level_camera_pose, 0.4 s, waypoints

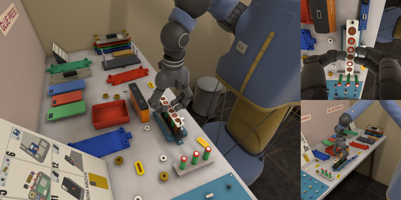R 61 438 449, 0 100 0, 93 0 37, 19, tips 0 -22 159, 15 19 160, -15 19 160. Camera 530, -2 66 75, 100 2 0
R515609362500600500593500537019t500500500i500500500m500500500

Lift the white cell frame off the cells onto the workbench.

R514600361501600500593500537005t500511494i500490496m500490496
